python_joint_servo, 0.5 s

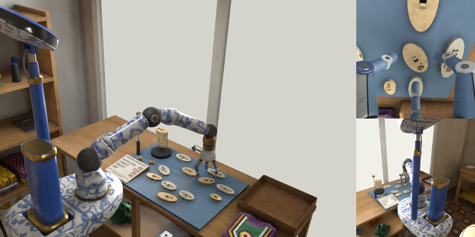R joints 17 58 -17 60 16 63 -7, 609 -262 925, 1 0 -100, 90 -44 1, 79, tips 0 -48 147, 41 23 147, -41 24 146. Torso joints 579. Base. Camera -684 -1087 1960, 70 57 -43, 64 -77 4
arm.servo_j([0.302, 1.010, -0.293, 1.055, 0.278, 1.104, -0.126])
arm.gripper.move(0.079)
arm.move_thumb(0.000, -0.048, 0.147)
arm.move_index(0.041, 0.023, 0.147)
arm.move_middle(-0.041, 0.024, 0.146)
torso.move(0.579)
base.move(0.000, 0.000, 0.000)

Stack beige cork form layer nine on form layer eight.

arm.servo_j([0.324, 1.049, -0.290, 1.036, 0.283, 1.080, -0.131])
arm.gripper.move(0.080)
arm.move_index(0.042, 0.024, 0.147)
arm.move_middle(-0.041, 0.023, 0.146)
